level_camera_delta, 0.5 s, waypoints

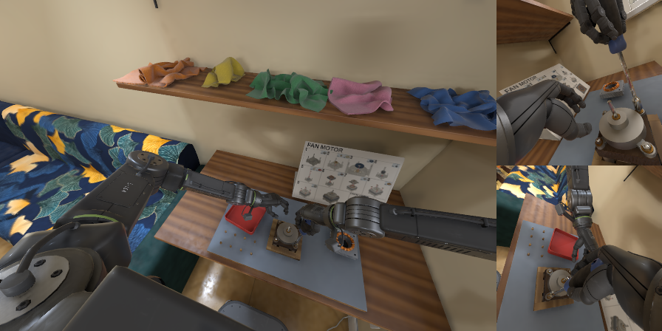R 176 507 224, -1 100 -9, -58 6 81, 20, tips 12 22 104, 21 53 106, 5 56 105, -8 36 46, -18 35 43. L 128 601 325, 48 86 -18, -86 43 -26, 26, tips 12 -20 104, 20 -59 106, 5 -58 105, -8 -34 55, -18 -33 50. Base. Camera 753, 0 71 70, 100 0 0

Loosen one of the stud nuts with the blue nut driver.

R505501499500390502485t501510497i499495499m501495499r500499500l500500500 L500500501500500500501t500500500i500500499m500500500r500500500l500500499 B500500500
